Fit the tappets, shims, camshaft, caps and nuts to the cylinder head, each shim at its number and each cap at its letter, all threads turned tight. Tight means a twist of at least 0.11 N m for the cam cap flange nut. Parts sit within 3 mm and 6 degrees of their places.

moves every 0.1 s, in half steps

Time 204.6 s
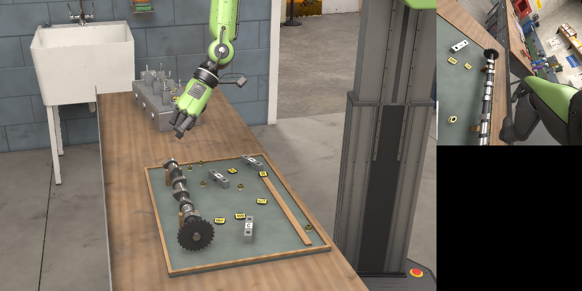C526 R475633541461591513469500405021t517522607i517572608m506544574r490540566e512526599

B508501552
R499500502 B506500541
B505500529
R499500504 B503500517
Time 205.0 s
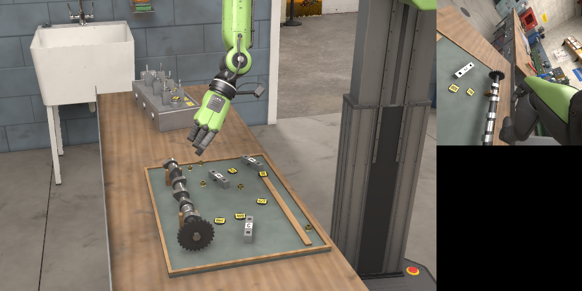C526 R485633522460591509479500402021t517522607i517572608m506544574r490540566e516526580

R498500506
hold
hold
hold
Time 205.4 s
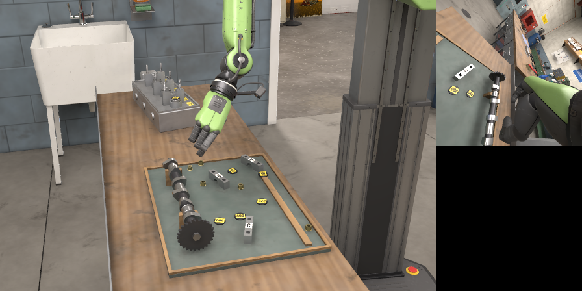C526 R486633521460591508480500402021t517522607i517572608m506544574r490540566e517526579

hold
hold
R525510505503492490500t500498500i500501500
R548522512506482481500
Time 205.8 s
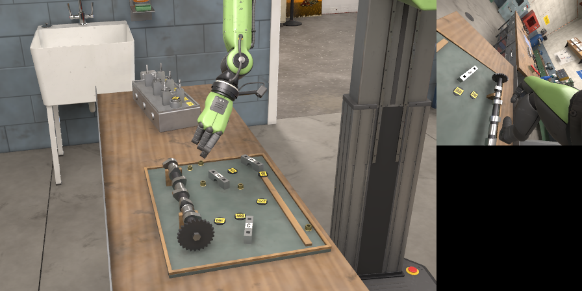C526 R488634521462592508482502402021t517522607i517572608m506544574r490540566e517526580

R559524517507478477500
R559522514505478478500
R562518511504478477500
R562514511501476477500
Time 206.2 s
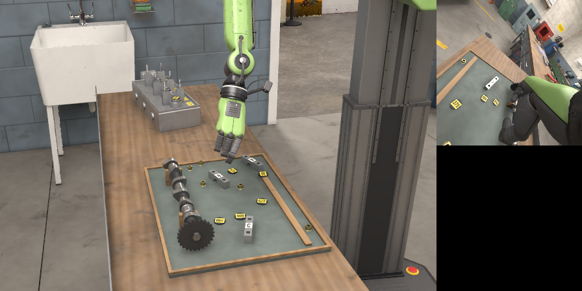C526 R502639524478597507501507400023t517520607i517573608m506544574r490540566e515529584

R562510511501476477500
R565508511500476479500
R565504511497476479500
R562502508495478478500
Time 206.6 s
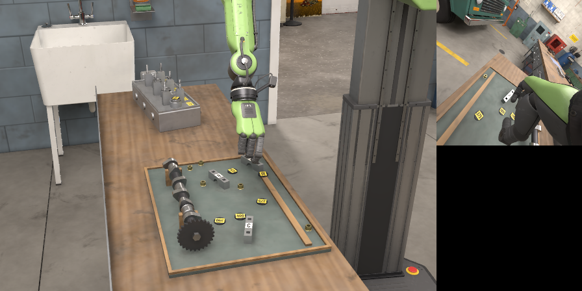C526 R515641526491600504518506402023t517520607i517573608m506544574r490540566e515532589

R549498508497482482500
R536498504498486487500
R520498501498492493500
R507500501
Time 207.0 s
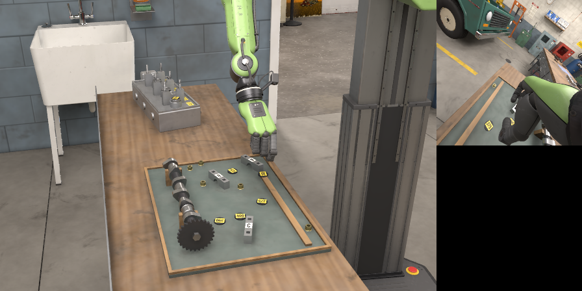C526 R523640527501600501528501404023t517520607i517573608m506544574r490540566e515533592

hold
hold
R500504500
R500514500e500516500
R500530500e500530500
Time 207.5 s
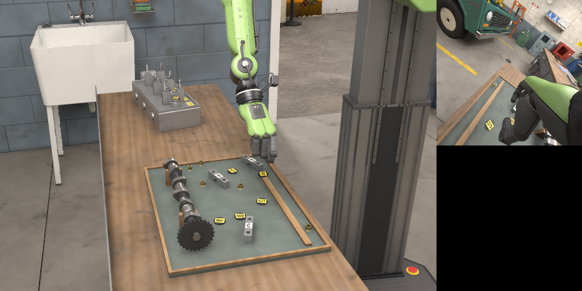C526 R523642527501600501528501404023t517520607i517573608m506544574r490540566e515535592

R500544500e500544503
R501556498e501552508
R501556498e499554510
R500554497e500548506
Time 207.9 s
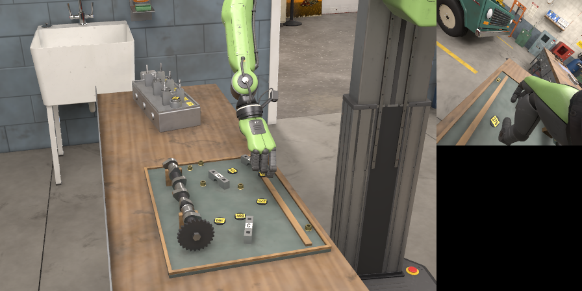C526 R523653528500600501528501404023t517520607i517573608m506544574r490540566e515545593

R501552496e500548503
R500552494e500546503
R500552494e500546503
R500548494e500542497
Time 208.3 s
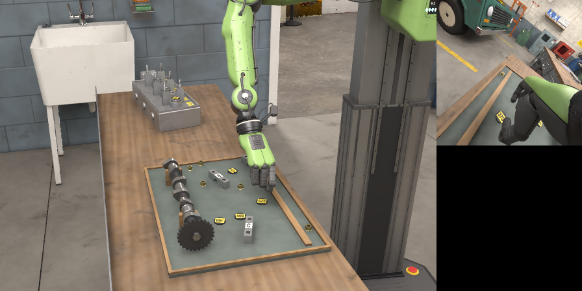C526 R523663528500600501528501404023t517520607i517573608m506544574r490540566e515555593

R501534496e501534490
R500518497
hold
R502498501
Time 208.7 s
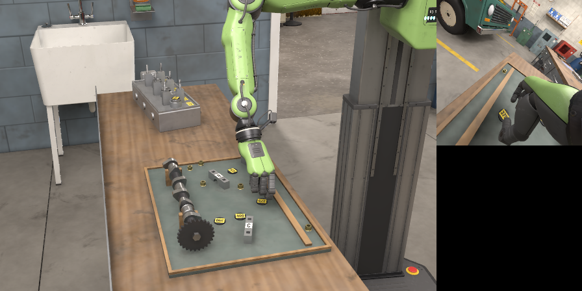C526 R523666527501600502528501404023t517520607i517573608m506544574r490540566e515559592

hold
hold
hold
R500508500e499510502
R500522500e499522502
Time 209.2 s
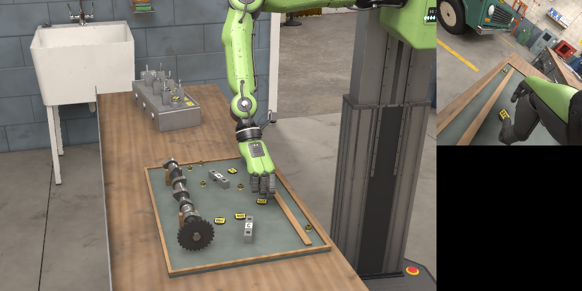C526 R523667527501600501528501404023t517520607i517573608m506544574r490540566e515560592

R500528500e500530500
R501524498e500524500
R501510498
hold
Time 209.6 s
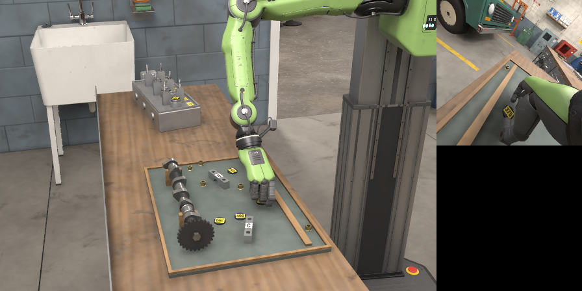C526 R523672527501600501528501404023t517520607i517573608m506544574r490540566e515565592

hold
hold
hold
R499502502
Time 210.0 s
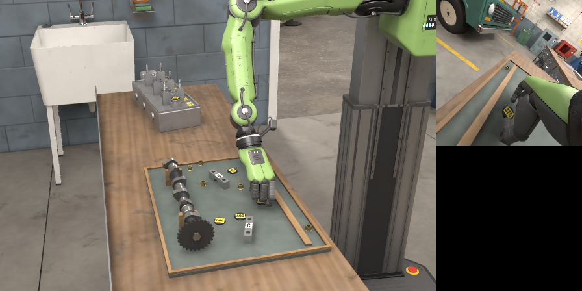C526 R523671527501600502528501404023t517520607i517573608m506544574r490540566e515564592

R497502503497502500500
R497506503497512500500
R500508503499524502500
R502510501500530500500
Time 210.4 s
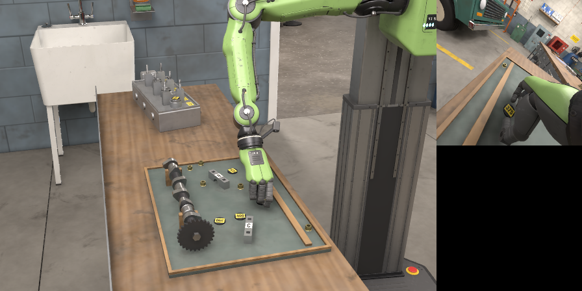C526 R523672528500600500520500402023t517520607i517573608m506544574r490540566e515566594

R500508500500530500500
R500504500499518502500
R503500500499506502500
Ri500501500
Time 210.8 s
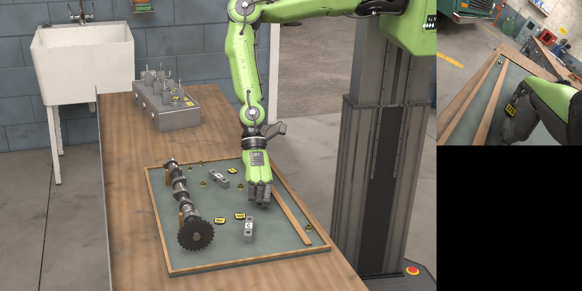C526 R523674527500600500506500400023t517520607i517573608m506544574r490540566e515568596

hold
Rt500505500i500496500
Ri500495500
hold
Rt500503500i501495500
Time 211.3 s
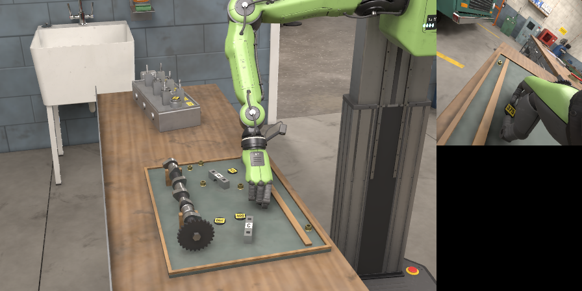C526 R523674527500600500506500400017t517525607i517569608m506544574r490540566e515568596

Ri501495500
Ri500495500
Rt500502500i500495500
Rt500500499i500499499
